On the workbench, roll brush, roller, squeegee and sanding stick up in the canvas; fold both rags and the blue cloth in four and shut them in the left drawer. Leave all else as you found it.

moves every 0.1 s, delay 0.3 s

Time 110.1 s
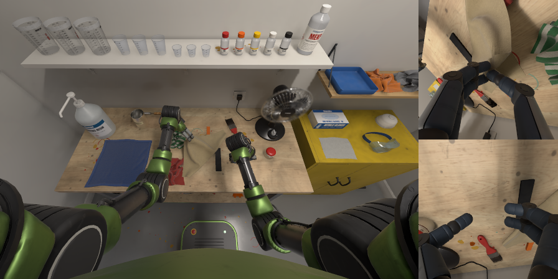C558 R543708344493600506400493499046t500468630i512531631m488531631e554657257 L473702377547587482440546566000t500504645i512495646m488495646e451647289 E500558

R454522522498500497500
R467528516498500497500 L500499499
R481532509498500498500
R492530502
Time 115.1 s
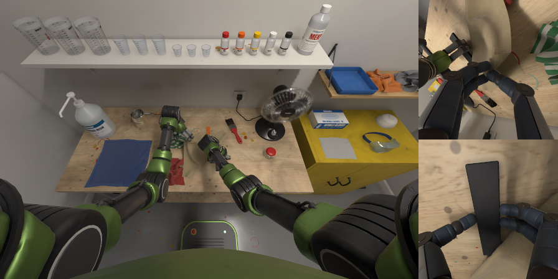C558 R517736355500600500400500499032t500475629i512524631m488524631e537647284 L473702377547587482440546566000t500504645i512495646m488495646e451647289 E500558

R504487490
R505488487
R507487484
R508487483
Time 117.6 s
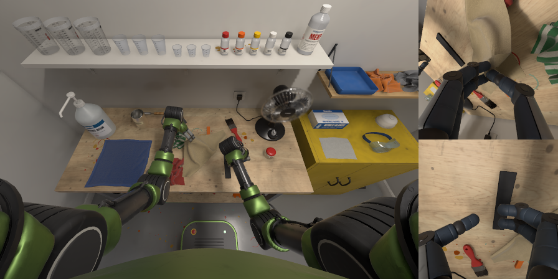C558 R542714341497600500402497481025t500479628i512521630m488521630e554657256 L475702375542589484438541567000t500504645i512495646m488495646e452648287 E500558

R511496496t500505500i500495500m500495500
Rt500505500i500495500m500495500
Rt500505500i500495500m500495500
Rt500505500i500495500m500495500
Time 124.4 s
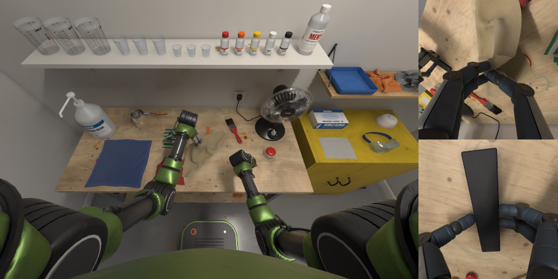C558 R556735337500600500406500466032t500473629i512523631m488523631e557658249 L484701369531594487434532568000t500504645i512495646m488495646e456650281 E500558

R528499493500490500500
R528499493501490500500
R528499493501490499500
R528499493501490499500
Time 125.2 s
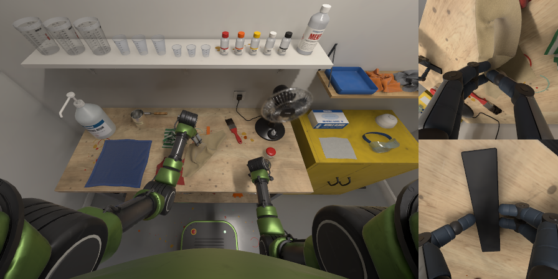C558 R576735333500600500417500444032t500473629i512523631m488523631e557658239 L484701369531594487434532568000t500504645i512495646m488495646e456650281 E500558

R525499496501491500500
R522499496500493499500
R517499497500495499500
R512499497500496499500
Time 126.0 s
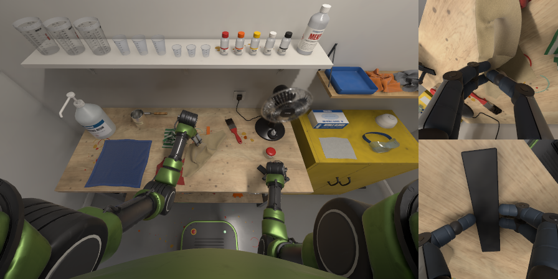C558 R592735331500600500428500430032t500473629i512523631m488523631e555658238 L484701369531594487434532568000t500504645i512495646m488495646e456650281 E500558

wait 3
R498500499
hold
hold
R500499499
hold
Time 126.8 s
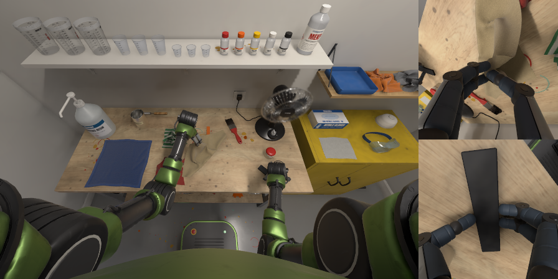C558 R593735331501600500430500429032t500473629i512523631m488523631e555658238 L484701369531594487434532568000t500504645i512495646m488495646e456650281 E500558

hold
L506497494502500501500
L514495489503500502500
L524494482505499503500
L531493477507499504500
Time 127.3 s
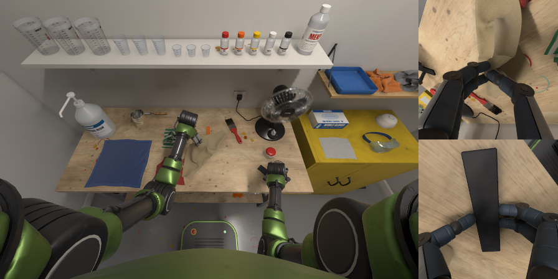C558 R593735331501600500430500429032t500473629i512523631m488523631e555658238 L484701369531594487434531568000t500504645i512495646m488495646e456650281 E500558

L534494474508499504500
Rt500503500i500497499 L536494473508499504500
L535496473508499504500
L535498472508500505500
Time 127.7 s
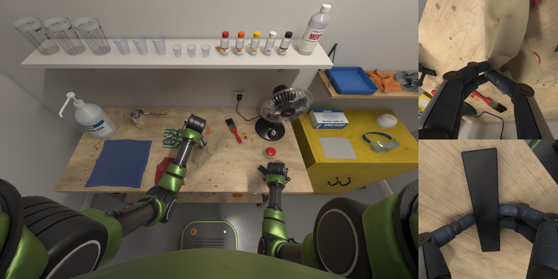C558 R593735330501600500430500429032t500473629i512523631m488523631e555658238 L493699363528596494432524569000t500504645i512495646m488495646e458652275 E500558

L534499471508500505500
L534500471508499504500
L533504471506499503500
L532508471
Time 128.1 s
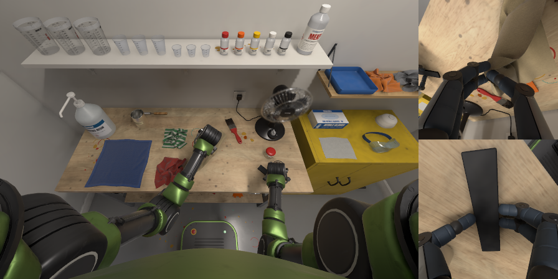C558 R593735331501600500430500429032t500473630i512522631m488522631e555658238 L505698354522598504430513571000t500504644i512495646m488495646e460654268 E500558

L530514471502500501500
L528518472502500501500
L526522474502500501500
L525524475502500501500
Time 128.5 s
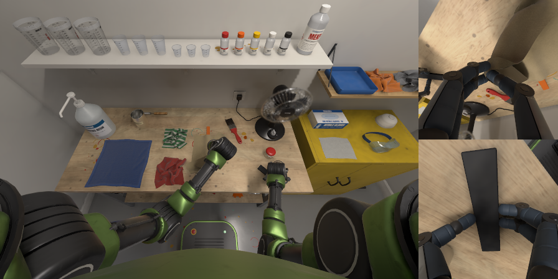C558 R593735331500600500430500429032t500473630i512522631m488522631e555658238 L517700345518598510429505571000t500504644i512495646m488495646e462655263 E500558

L523527476502500501500
L521530477502500501500
L518533480501499501500
L515535483501499501500
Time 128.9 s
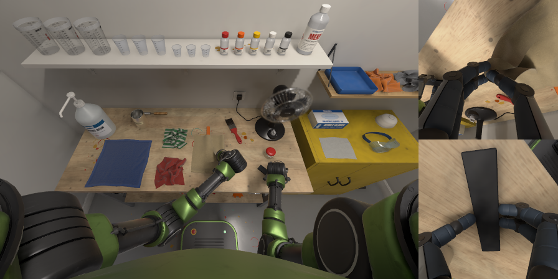C558 R593735331500600500430500429032t500473630i512522631m488522631e555658238 L526708336516598513429502571000t500504644i512495646m488495646e464655260 E500558

L511534487
L507531491
L504525494
L502518496
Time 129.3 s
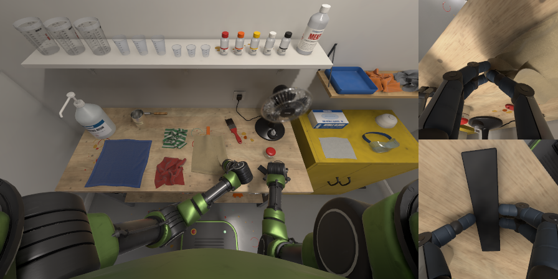C558 R593735331500600500430500429032t500473630i512522631m488522631e555658238 L533720330514598515429500570000t500504644i512495646m488495646e467655259 E500558

L500510497
L499504498
L499501499
hold
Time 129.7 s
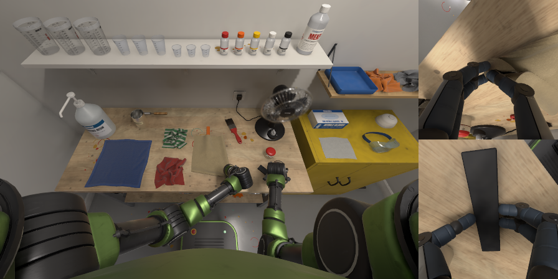C558 R593735331500600500430500429032t500473630i512522631m488522631e555658238 L535728328514598515428500570000t500504644i512495646m488495646e469654260 E500558

hold
L499501500498500502500
Rt500504498 L499504500495500505500
L500505500493500506500
L500505500493500506500
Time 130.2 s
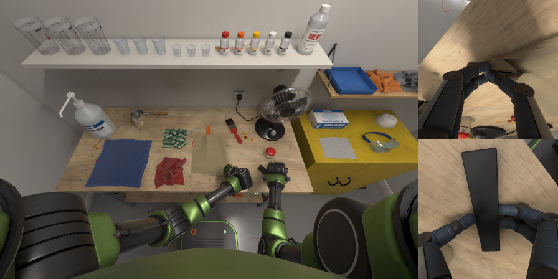C558 R593735331500600500430500429032t500473630i512522631m488522631e555658238 L535729328514598515428500570000t500504644i512495646m488495646e470654260 E500558

hold
L499501499498500503500
hold
hold
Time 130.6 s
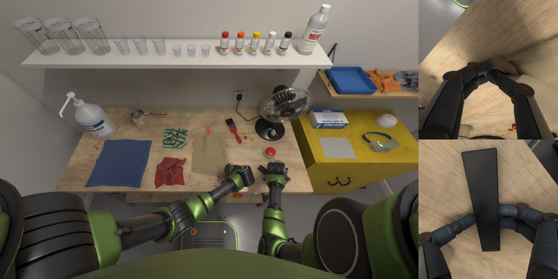C558 R593735331500600500430500429032t500473629i512522631m488523631e555658238 L535731328508599508428500570000t500504644i512495646m488495646e474652264 E500558

hold
L500500498t500471480i500525486m500524486
L501500497t500483489i500513492m500513492
L502500497t500509499i500490499m500490499
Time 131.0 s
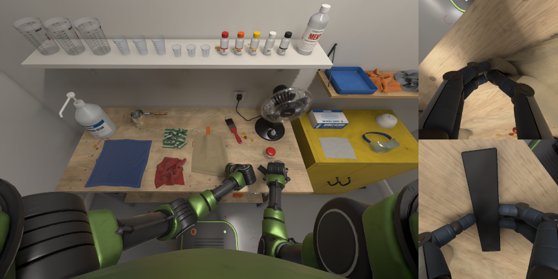C558 R593735331500600500430500429032t500473629i512522631m488523631e555658238 L535731328506600506428500570000t500504644i512495646m488495646e476651265 E500558

L502500497t500526501i500479500m500479500
L502500497t500528502i500477501m500471501
L501499497t500523502i500476501m500478501
L501500496t500511500i500480500m500489500
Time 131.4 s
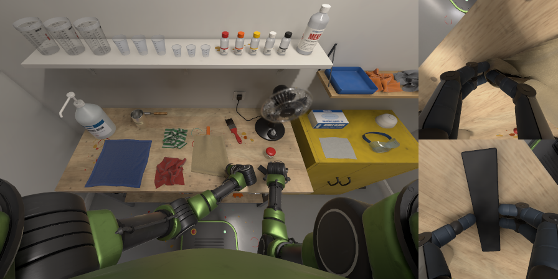C558 R593735331500600500430500429032t500473629i512522631m488523631e555658238 L535731327506600506428500570000t500507643i512492645m488491645e476651265 E500558

L501500496t500504500i500484500m500496500
L502500496i500489500m500499500
L502500497
L502500497t500496500i500502501m500503500
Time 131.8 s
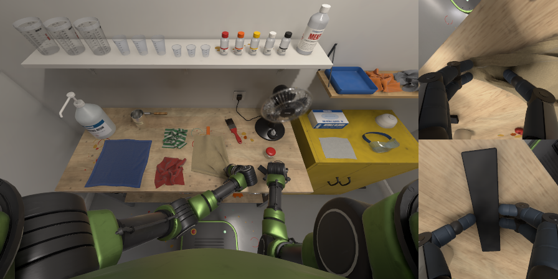C558 R593735331500600500430500429032t500473629i512522631m488523631e555658238 L536731326506600506428500570048t500533645i512468646m488467646e476651265 E500558

L502500497t500488498i500511500m500509499
L502500496t500501500i500503501m500499500
L502500496t500500501m500500501
Lt500507501i500502501m500495501
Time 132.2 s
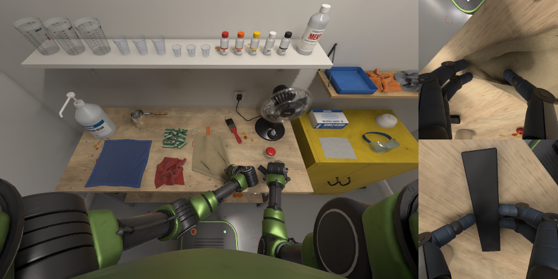C558 R593735331500600500430500429032t500473629i512522631m488523631e555658238 L537731325506600506428500570050t500532645i512461646m488468646e477651265 E500558

L501500497
Lt500503500
L500500498
hold
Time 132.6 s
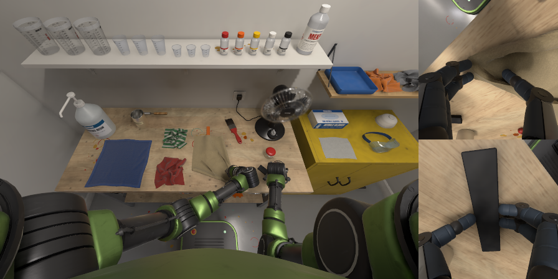C558 R593735331500600500430500429032t500473629i512522631m488523631e555658238 L538731325506600506428500570048t500532646i512467646m488468647e477651264 E500558

hold
L498490499
L496479499500501500500i500498501
L491467500500504498500
L483461502500508497500i500499500
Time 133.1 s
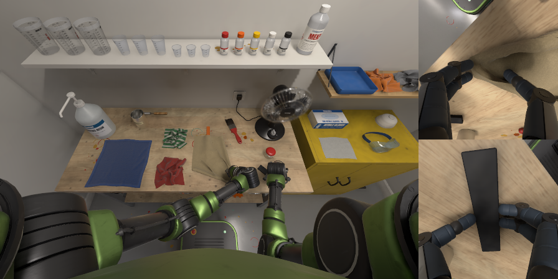C558 R593735331500600500430500429032t500473629i512522631m488523631e555658238 L538731324506600506429500570049t500534646i512469646m488467647e478651264 E500558

L471464506500512496500
L460470510500516496500
L452479514501516495500
L449484517501515496500
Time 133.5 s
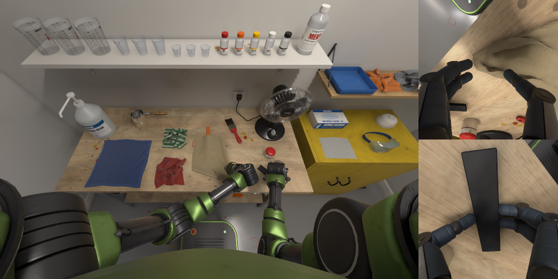C558 R593735331500600500430500429032t500473629i512522631m488523631e555658238 L535720325509599505433502574050t500534646i512467647m488467647e472653261 E500558

L448489518501513496500
L448491519500511497500
L447494519500510497500
L448495518501509497500
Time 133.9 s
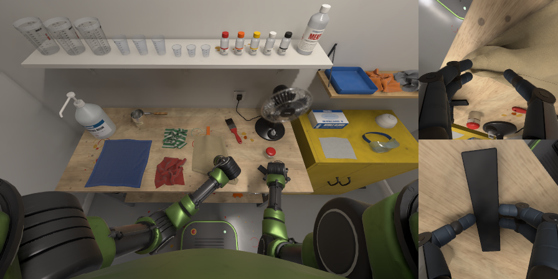C558 R593735331500600500430500429032t500473629i512522631m488523631e555658238 L519713330515599503448505585050t500534646i512467647m488467647e458657255 E500558

L452497516501508498500
L459498514501507498500
L468499511501505499500
L476499508501504499500
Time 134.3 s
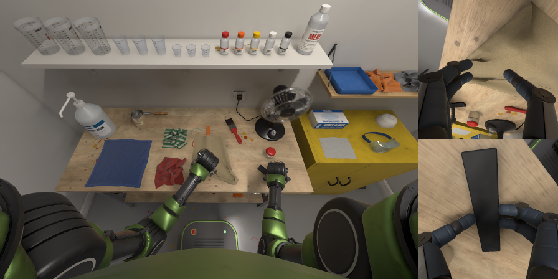C558 R593735331500600500430500429032t500473629i512522631m488523631e555658238 L501711337519598501459507591050t500534646i512467647m488467647e450658249 E500558

L486499505
L494500501500501500500
hold
L500500499
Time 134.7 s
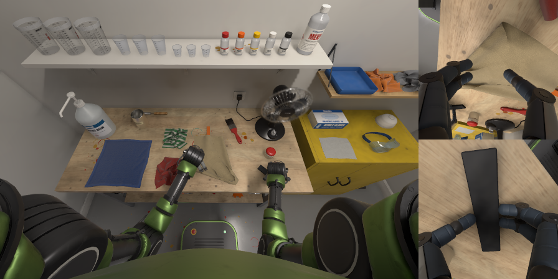C558 R593735331501600500430500429032t500473629i512522631m488523631e555658238 L490710341521598500465507594050t500534646i512467647m488467647e448658246 E500558

hold
Lt500496500i500505500m500505500
L500501502500503502500t500495500i500506500
L500504505501507505500t500495500i500506500m500506500
L500511509501512508500t500496499i500503499m500503499
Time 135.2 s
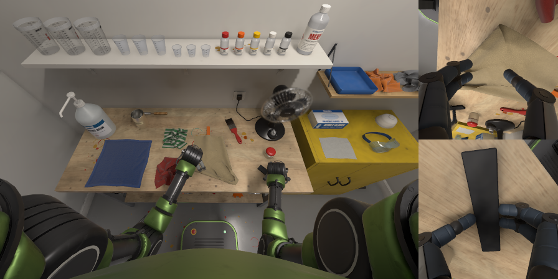C558 R593735331501600500430500429032t500473629i512522631m488523631e555658238 L489710341521598500466507594050t500534646i512467647m488467647e447658246 E500558

L501519510502515510500t500486496i500511497m500511497
L501527509502516511500t500495499i500504499m500504499
L501533507502516511500t500490497i500509498m500509498
L500533504502514509500t500506502i500496501m500496501
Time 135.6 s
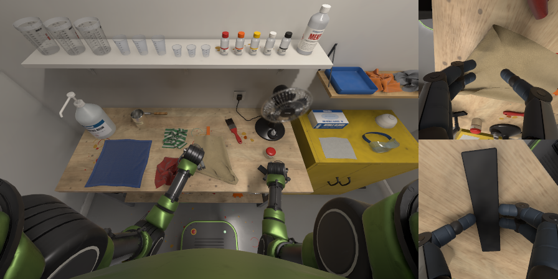C558 R593735331501600500430500429032t500473629i512522631m488523631e555658238 L489713344514599499475505597037t500528645i512473647m488473646e449658248 E500558

L500531501501510506500
L499525499501506503500
L499519499m500497501
L499512499
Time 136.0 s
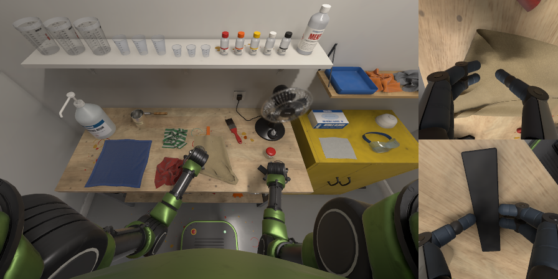C558 R593735331501600500430500429032t500473629i512522631m488523631e555658238 L489724346502600499492501600027t500522644i512478645m488478645e451658252 E500558

hold
hold
hold
L500500498
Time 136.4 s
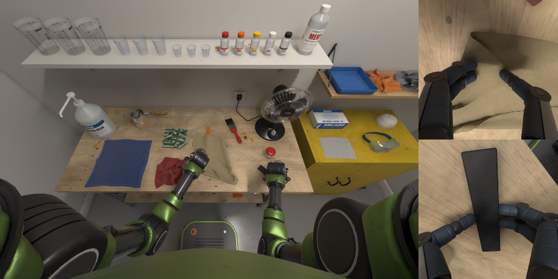C558 R593735331501600500430500429032t500473629i512522631m488523631e555658238 L489731346500600500496500600035t500527645i512475646m488474647e451658253 E500558

L500501499
hold
hold
L499500499
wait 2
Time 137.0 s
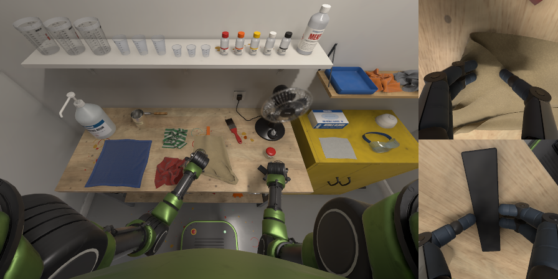C558 R593735331501600500430500429032t500473629i512522631m488523631e555658238 L489731346500600500496500600036t500527645i512475646m488474647e451658253 E500558

L499501499
L499502499
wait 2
Lt500497500i500503500m500504500
Lt500496500i500504500m500505500
Lt500496500
Lt500496500i500504500m500505500
Lt500496500i500504500m500505500
Lt500496500i500504500m500505500
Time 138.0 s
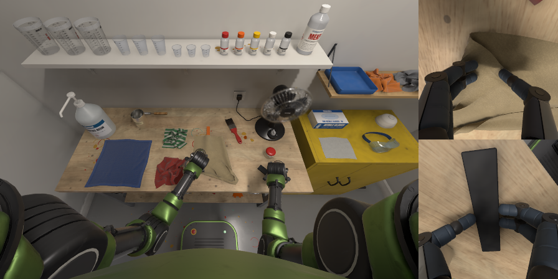C558 R593735331500600500430500429032t500473629i512522631m488523631e555658239 L489731347500600500496500600032t500525645i512476646m488476646e451658254 E500558

Lt500496500i500504500m500505500
Lt500496500i500504500m500504500
Lt500496500i500504500m500504500
Lt500496500i500504500m500504500
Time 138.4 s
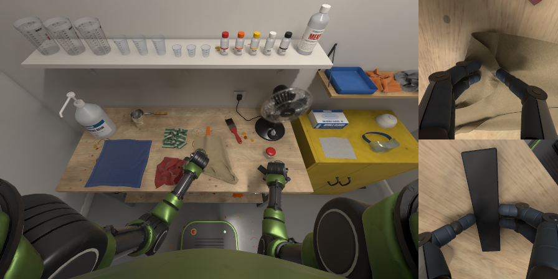C558 R593735331501600500430500429032t500473629i512522631m488523631e555658238 L489731347500600500496500600023t500521645i512481646m488481646e451658254 E500558

Lt500496500i500504500m500504500
Lt500496500i500504500m500504500
Lt500496500i500504500m500504500
Lt500496500i500504500m500504500
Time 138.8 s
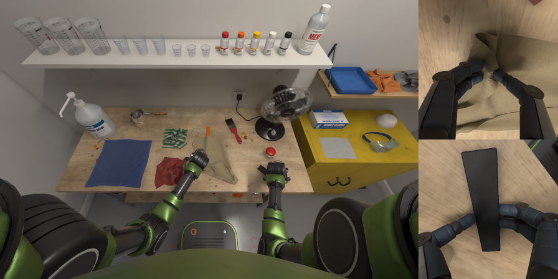C558 R593735331501600500430500429032t500473629i512522631m488523631e555658238 L489731347500600500496500600014t500516645i512485646m488486646e451658254 E500558

Lt500496500i500504500m500504500
Lt500496500i500504500m500505500
Lt500496500i500505500m500505500
Lt500501500i500505500m500505500
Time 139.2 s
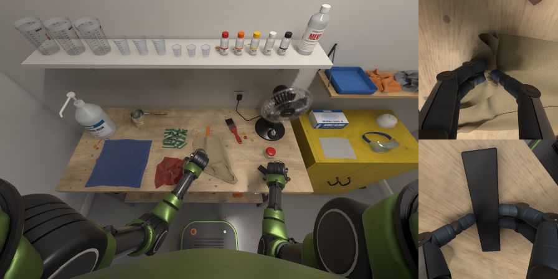C558 R593735331500600500430500429032t500473629i512522631m488523631e555658238 L489731347500600500496500600006t500512645i512489646m488490646e451658254 E500558

Lt500501500i500506500m500506500
Li500506499m500506499
Li500507499
Lt500487494i500510495m500510495
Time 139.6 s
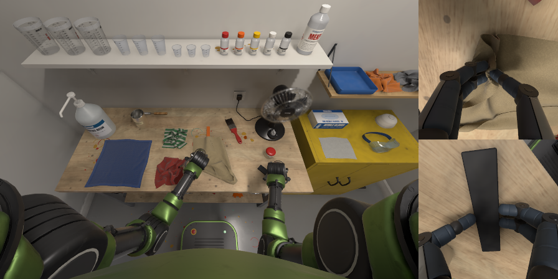C558 R593735331500600500430500429032t500473629i512522631m488523631e555658238 L489731347500600500496500600002t500511646i512492647m488493647e451658254 E500558

Lt500475487i500518490m500518490
Lt500467479i500525485m500524485
Li500523486
Lt500470481
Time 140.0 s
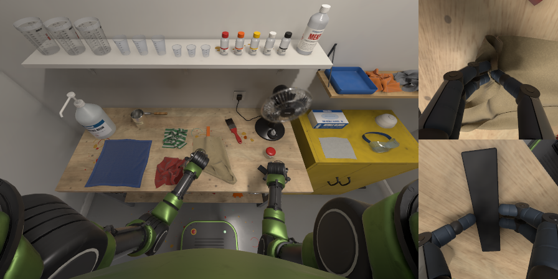C558 R593735331500600500430500429032t500473629i512522631m488523631e555658239 L489731347500600500496500600000t500512646i512496647m488498647e451658254 E500558

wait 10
L499495496
L498489494
L498483493
L498480494
